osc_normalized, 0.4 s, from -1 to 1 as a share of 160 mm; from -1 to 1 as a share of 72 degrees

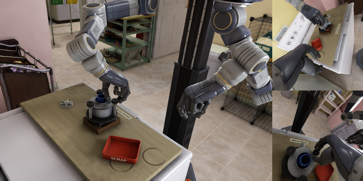R 474 41 143, 0 -1 -100, -92 39 -1, 23, tips 14 27 124, 23 65 125, 6 65 125, -10 43 56, -22 41 52. L 366 296 171, 0 0 -100, -71 70 0, 27, tips 15 -26 124, 24 -68 125, 6 -68 125, -10 -40 66, -21 -39 59. Base. Camera 913 550 567, -64 -59 -49, -71 70 7

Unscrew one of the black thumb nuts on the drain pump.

[0.002, -0.004, 0.021, 0.003, -0.001, -0.654, 0.40, -0.004, -0.010, -0.001, 0.000, 0.000, 0.000, 0.000, 0.007, 0.000, 0.000, 0.000, 0.000, 0.000, 0.000, 0.000, 0.001, -0.005, 0.001, 0.000, 0.000, 0.000, 0.42, 0.000, 0.000, 0.000, 0.000, 0.000, 0.000, 0.000, 0.000, 0.000, 0.000, 0.000, 0.000, 0.000, 0.000, 0.000, 0.000, 0.000, 0.000]
